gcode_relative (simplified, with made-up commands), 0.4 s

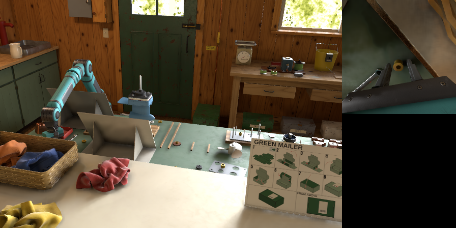R 953 110 16, 0 0 -100, 87 -50 0, 42. Base. Camera 2327 1118 967, -89 -20 -41, -22 97 2

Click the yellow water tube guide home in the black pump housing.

G91 G1 X0.0 Y0.0 Z0.0 A0.1 B0.0 C-0.2 S10.4
